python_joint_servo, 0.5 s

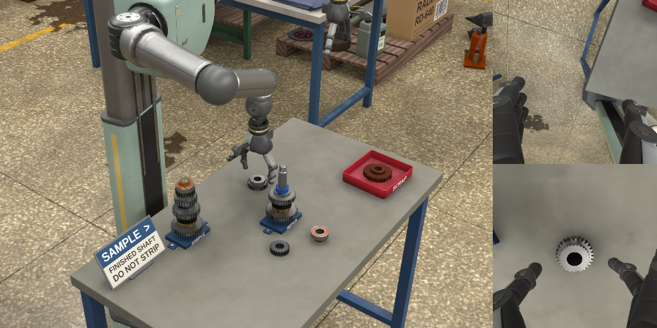R joints 89 25 -114 117 -68 -12 20, 394 -93 870, 0 0 -100, -94 35 0, 91, tips 0 -55 144, 23 102 130, 0 53 147, -23 103 129. L joints 142 63 -137 113 -83 20 -138, 452 403 1105, -1 0 -100, 0 -100 0, 126, tips 0 76 145, 23 -74 147, 0 -74 147, -23 -74 147. Torso joints 793. Base. Camera 1087 -1655 2048, -35 75 -56, 91 43 0
right.servo_j([1.557, 0.434, -1.997, 2.041, -1.180, -0.203, 0.354])
right.gripper.move(0.091)
right.move_thumb(0.000, -0.055, 0.144)
right.move_index(0.023, 0.102, 0.130)
right.move_middle(0.000, 0.053, 0.147)
right.move_ring(-0.023, 0.103, 0.129)
left.servo_j([2.484, 1.098, -2.395, 1.967, -1.455, 0.352, -2.416])
left.gripper.move(0.126)
left.move_thumb(0.000, 0.076, 0.145)
left.move_index(0.023, -0.074, 0.147)
left.move_middle(0.000, -0.074, 0.147)
left.move_ring(-0.023, -0.074, 0.147)
torso.move(0.793)
base.move(0.000, 0.000, 0.000)

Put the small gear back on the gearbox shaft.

right.servo_j([1.507, 0.422, -2.022, 1.991, -1.147, -0.242, 0.306])
right.gripper.move(0.078)
right.move_thumb(0.000, -0.050, 0.144)
right.move_index(0.023, 0.103, 0.129)
right.move_middle(0.000, 0.045, 0.146)
right.move_ring(-0.023, 0.102, 0.129)
base.move(0.000, 0.000, -0.001)
